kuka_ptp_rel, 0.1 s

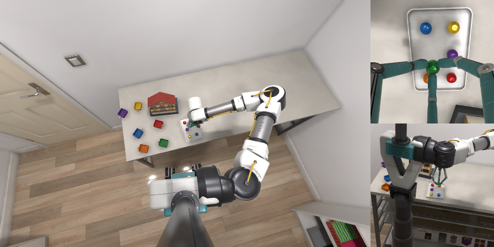R joints 92 38 -122 125 72 -65 20, 433 -107 79, 0 1 -100, 31 95 0, 18, tips 0 -14 199, 14 8 199, -14 8 199. Torso joints 503. Base. Camera 32 -26 1152, 36 -2 -93, -9 -100 -1

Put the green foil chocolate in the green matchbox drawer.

PTP_REL {A1 -0.01, A2 -0.21, A3 0.05, A4 -0.03, A5 0.04, A6 -0.10, A7 0.18}
GRIP(3.0)
SET_base({forward -3.0, left 17.2, turn_left 0.57})
